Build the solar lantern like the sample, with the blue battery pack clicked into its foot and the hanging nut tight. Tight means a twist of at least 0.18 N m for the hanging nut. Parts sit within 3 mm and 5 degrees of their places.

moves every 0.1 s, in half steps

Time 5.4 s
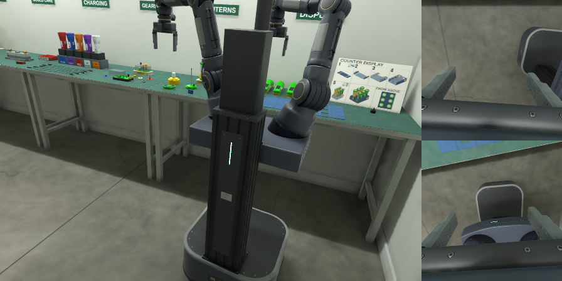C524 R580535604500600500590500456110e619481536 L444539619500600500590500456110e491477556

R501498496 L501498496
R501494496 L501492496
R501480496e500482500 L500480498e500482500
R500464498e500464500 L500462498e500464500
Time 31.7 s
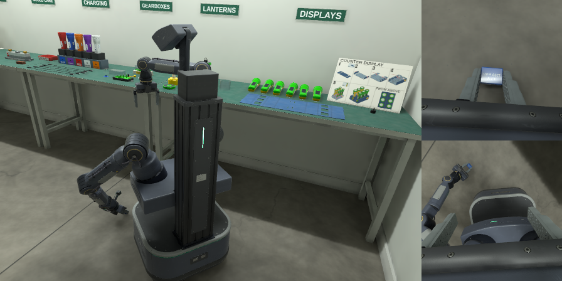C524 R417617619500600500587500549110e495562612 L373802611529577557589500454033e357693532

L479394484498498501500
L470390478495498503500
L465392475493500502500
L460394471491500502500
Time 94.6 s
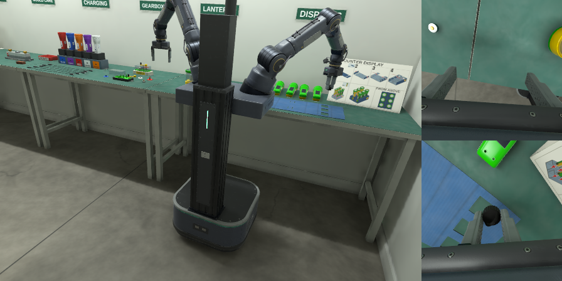C524 R686589667500600500592500540027e641492614 L415572725500600500597500477108e450471669

B480571532
B480570531
B480569531
B481565530
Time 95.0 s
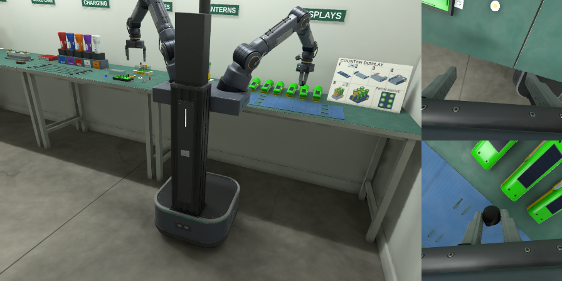C524 R649589685500600500587500548027e609492628 L374572718500600500599500485108e414471665

B483559527
B485554524
B487548521
B489539518
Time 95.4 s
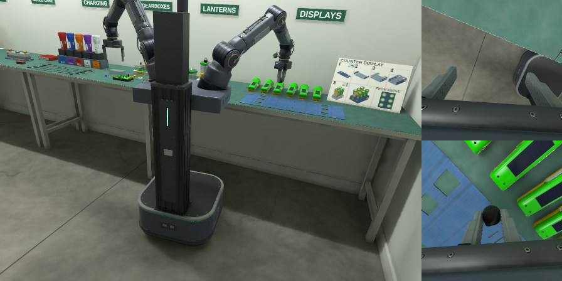C524 R619588697500600500584500555027e583492637 L341572710500600500600500493108e385471660

B492531515
B494523511
B497514506
hold
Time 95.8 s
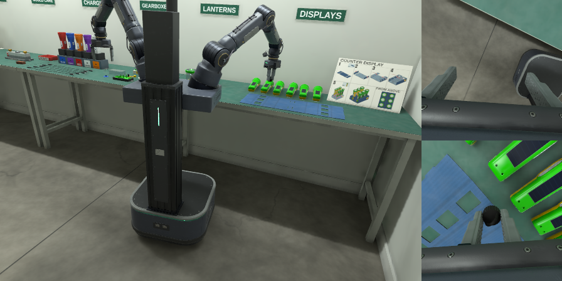C524 R605588701500600500582500557027e572493641 L327572706500600500600500496108e373471657

R502500499
hold
hold
hold
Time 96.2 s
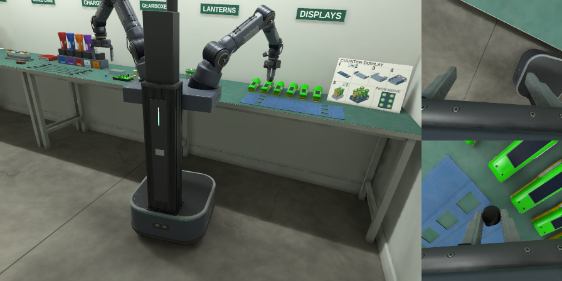C524 R605589701500600500582500557027e572492641 L328572706500600500600500496108e373471657

R477496502500486500500
R451492506500472500500
R421486511500456500500
R404484513500446500500
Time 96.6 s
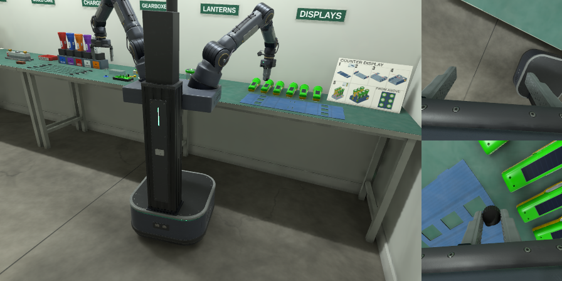C524 R596587703500600500571500571027e569489640 L328572706500600500600500496108e373471657

R395482517500440500500
R392482518500438500500
R393482516500438502500
R391482516500438502500
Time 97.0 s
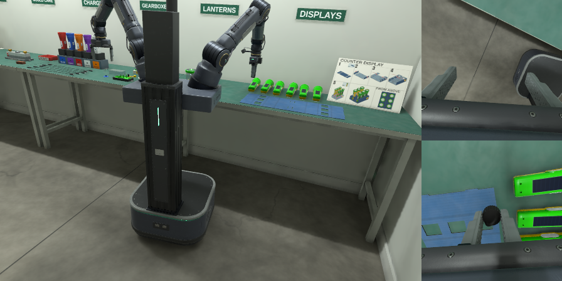C524 R574584707500600500534500594027e564484641 L328572706500600500600500496108e373471657

R395484515500438500500
R393484516500438500500
R392482518500438500500
R395482517500440502500
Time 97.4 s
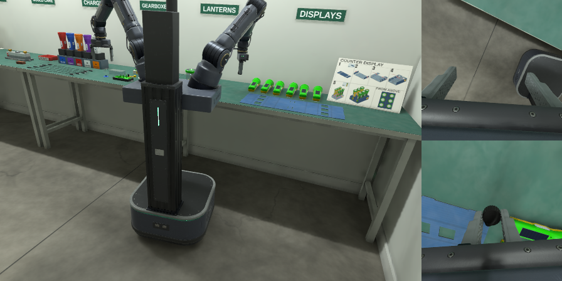C524 R555581710501600500496500600027e559481643 L328572706500600500600500496108e373471657

R395484517500440502500
R395484515500440500500
R395484517500440500500
R395482517502438500500
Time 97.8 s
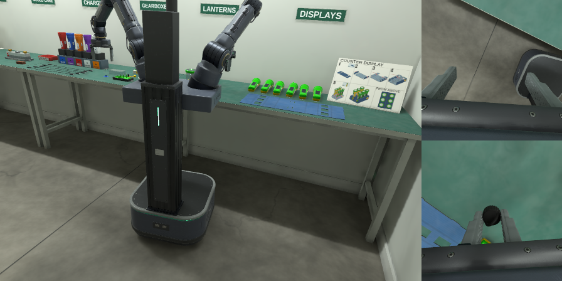C524 R531577714501600500450501586027e554481649 L328572706500600500600500496108e373471657

R392482518501438502500
R393482516500440502500
R395484515500444500500e468520545
R395484515500450500500
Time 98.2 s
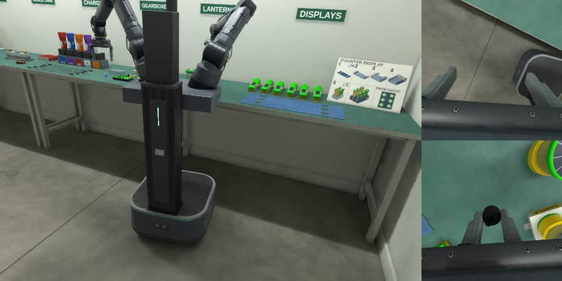C524 R511574717500600499421500561027e548484657 L328572706500600500600500496108e373471657

R395486517502452500500
R395488517502452500500
R395494517500446500500
R397498515500438502500
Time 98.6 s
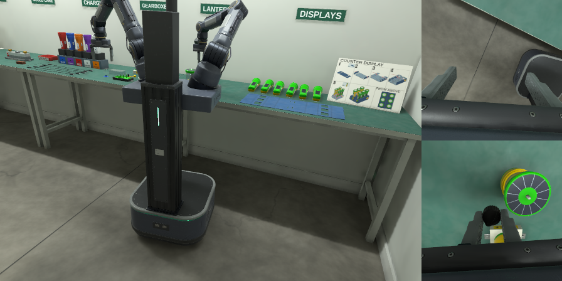C524 R486572722501600500403500525027e537488667 L328572706500600500600500496108e373471657

R418510512500434502500 L502498499
R442516508502436500500
R468520502502448500500
R485516500500464500500
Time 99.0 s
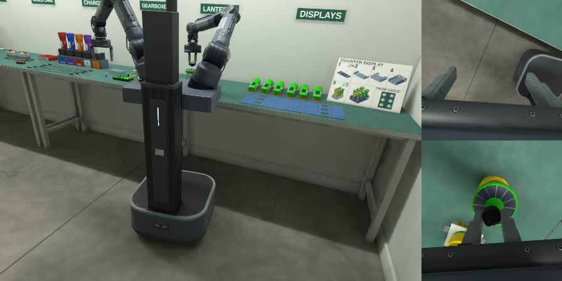C524 R473575724500600500402500481027e530494674 L328572706500600500600500496108e373471657

R500510500500482502500
R502502499
hold
hold
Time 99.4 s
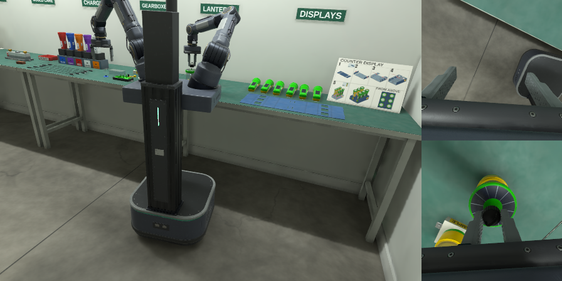C524 R473576724499600500404499473027e530495675 L328572706500600500600500496108e373471657

R500498498500500498500
hold
R501500496
R501504494
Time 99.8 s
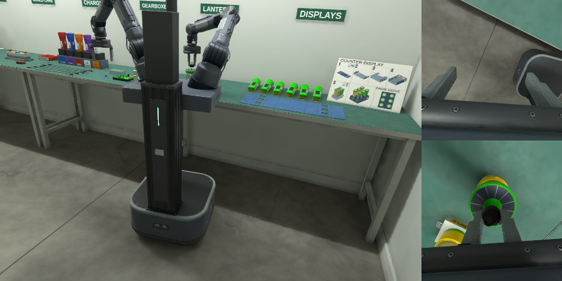C524 R472576724500600500404500473027e530495675 L328572706500600500600500496108e373471657

R500508494
R499508496
R501508496
R501508496
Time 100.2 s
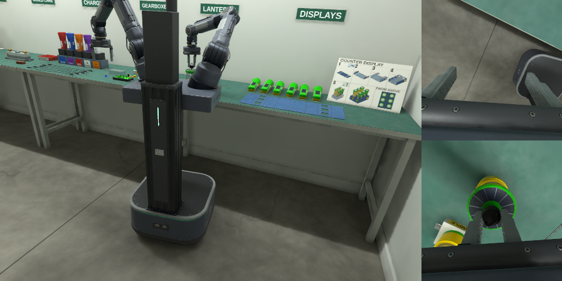C524 R472578724500600500404500473027e530496675 L328572706500600500600500496108e373471657

R501510496
R500508498
R500506498
hold
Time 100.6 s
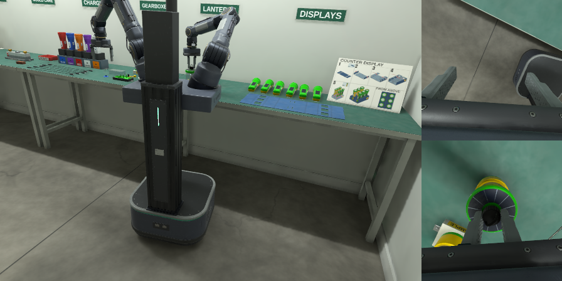C524 R472580723500600500404500473027e530497676 L328572706500600500600500496108e373471657

hold
hold
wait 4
R502504499500516500500
R502510499500536500500
